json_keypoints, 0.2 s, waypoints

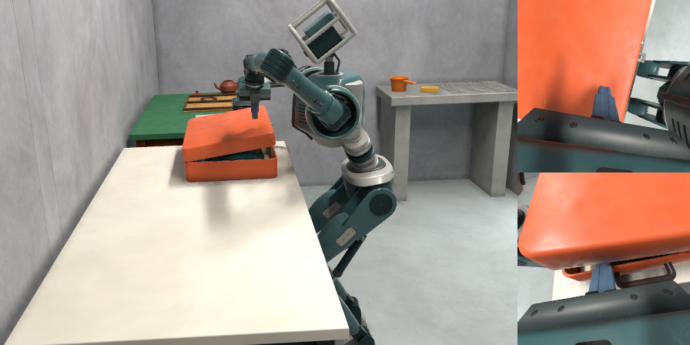R 328 -350 98, 0 76 -65, 100 1 2, 0. L 303 17 210, 1 -34 -94, -100 -1 -1, 0. Base. Camera 375 2186 688, -3 -95 -31, -100 5 -3
{"right": {"points": [327.9, -441.3, 175.6, 318.3, -349.9, 97.9, 338.3, -349.7, 98.2]}, "left": {"points": [302.1, 58.1, 323.1, 293.1, 17.0, 210.3, 313.1, 17.1, 210.4]}, "base": [0.0, 0.0, 0.000]}

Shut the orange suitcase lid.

{"right": {"points": [328.6, -444.5, 172.0, 318.1, -353.0, 94.4, 338.4, -352.7, 94.6]}, "left": {"points": [302.0, 58.2, 323.1, 292.9, 17.1, 210.3, 313.1, 17.2, 210.5]}, "base": [0.0, 0.1, 0.000]}
